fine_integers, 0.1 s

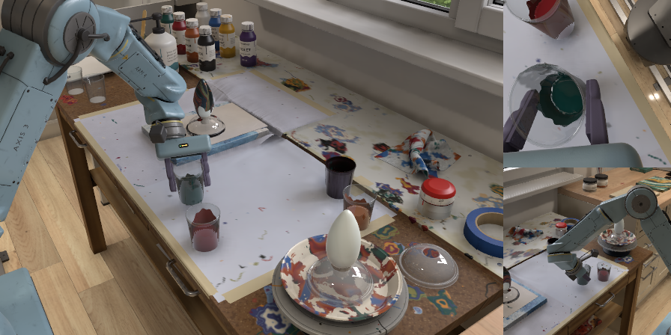R 470 100 64, -21 -60 -77, -94 34 -1, 54. Base. Camera 166 -647 604, 45 71 -54, 84 -55 -2
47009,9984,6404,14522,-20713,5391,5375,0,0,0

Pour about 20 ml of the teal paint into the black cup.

46411,10158,4305,14459,-20747,5301,4970,-1,7,1
